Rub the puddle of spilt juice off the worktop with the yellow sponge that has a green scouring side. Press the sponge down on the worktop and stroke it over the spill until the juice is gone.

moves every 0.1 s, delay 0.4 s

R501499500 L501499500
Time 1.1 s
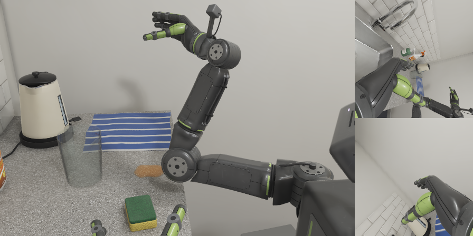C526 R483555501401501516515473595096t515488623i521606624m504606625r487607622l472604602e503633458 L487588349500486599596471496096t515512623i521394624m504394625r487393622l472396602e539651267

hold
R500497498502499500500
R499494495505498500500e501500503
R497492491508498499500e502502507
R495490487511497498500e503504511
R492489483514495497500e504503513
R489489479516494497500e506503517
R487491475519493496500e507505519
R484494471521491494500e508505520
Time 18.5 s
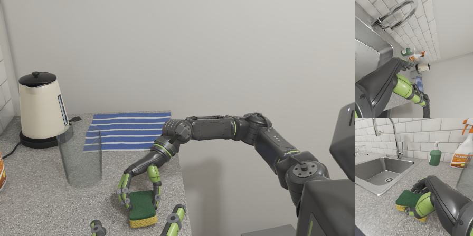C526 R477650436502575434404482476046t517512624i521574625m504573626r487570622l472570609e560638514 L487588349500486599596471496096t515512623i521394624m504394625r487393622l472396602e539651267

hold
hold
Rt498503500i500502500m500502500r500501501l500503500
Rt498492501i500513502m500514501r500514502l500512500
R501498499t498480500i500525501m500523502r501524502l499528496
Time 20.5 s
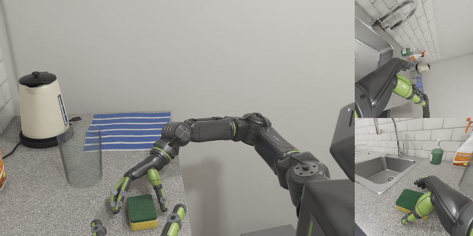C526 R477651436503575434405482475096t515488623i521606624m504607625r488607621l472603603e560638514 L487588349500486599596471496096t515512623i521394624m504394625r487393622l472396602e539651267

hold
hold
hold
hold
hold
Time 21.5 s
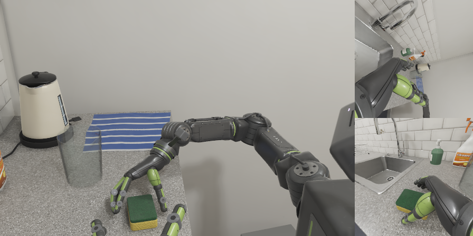C526 R477651436503575434405482475096t515488623i521606624m504607625r488607621l472603603e560638514 L487588349500486599596471496096t515512623i521394624m504394625r487393622l472396602e539651267

R501474506
R502463510
R504456514
R506454516
R507459516
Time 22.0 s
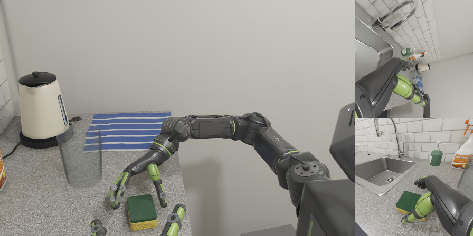C526 R477647436503575434405482475096t515488623i521606624m504607625r488607621l472603603e560637514 L487588349500486599596471496096t515512623i521394624m504394625r487393622l472396602e539651267

R507467515
R505479511
R502490504
R501497500
hold
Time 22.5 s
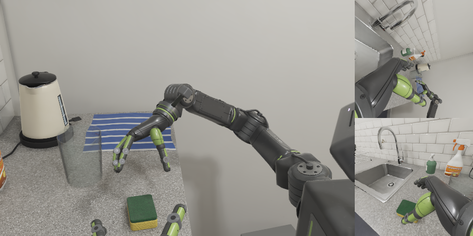C526 R479625445503575434405482475096t515488623i521606624m504607625r488607621l472603603e557635513 L487588349500486599596471496096t515512623i521394624m504394625r487393622l472396602e539651267

hold
R501499499
hold
hold
hold
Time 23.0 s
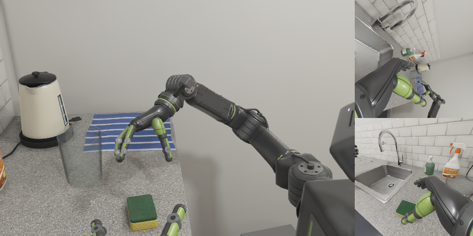C526 R480621447503575434405482475096t515488623i521606624m504607625r488607621l472603603e556635513 L487588349500486599596471496096t515512623i521394624m504394625r487393622l472396602e539651267

hold
hold
hold
hold
hold
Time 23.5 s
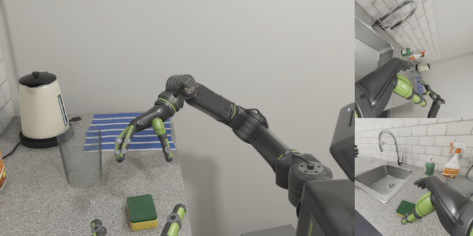C526 R480621447503575434405482475096t515488623i521606624m504607625r488607621l472603603e556635513 L487588349500486599596471496096t515512623i521394624m504394625r487393622l472396602e539651267

hold
hold
hold
hold
hold
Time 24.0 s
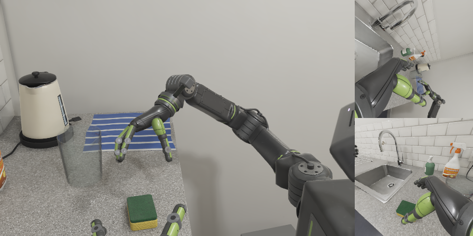C526 R480621447503575434405482475096t515488623i521606624m504607625r488607621l472603603e556635513 L487588349500486599596471496096t515512623i521394624m504394625r487393622l472396602e539651267

hold
hold
hold
hold
hold
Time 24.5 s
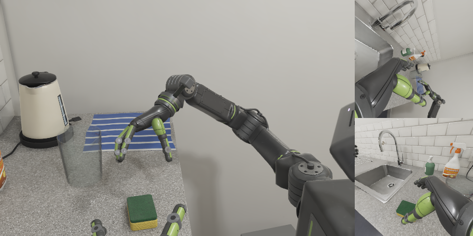C526 R480621447503575434405482475096t515488623i521606624m504607625r488607621l472603603e556635513 L487588349500486599596471496096t515512623i521394624m504394625r487393622l472396602e539651267

hold
hold
hold
hold
hold
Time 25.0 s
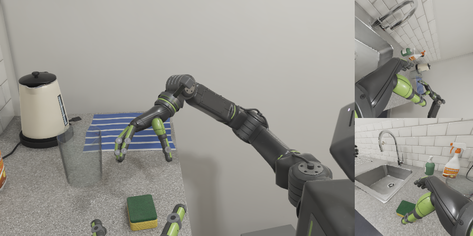C526 R480621447503575434405482475096t515488623i521606624m504607625r488607621l472603603e556635513 L487588349500486599596471496096t515512623i521394624m504394625r487393622l472396602e539651267

hold
hold
hold
hold
hold
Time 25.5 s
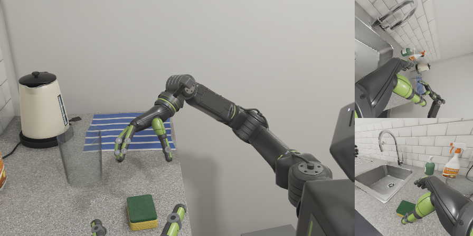C526 R480621447503575434405482475096t515488623i521606624m504607625r488607621l472603603e556635513 L487588349500486599596471496096t515512623i521394624m504394625r487393622l472396602e539651267

done
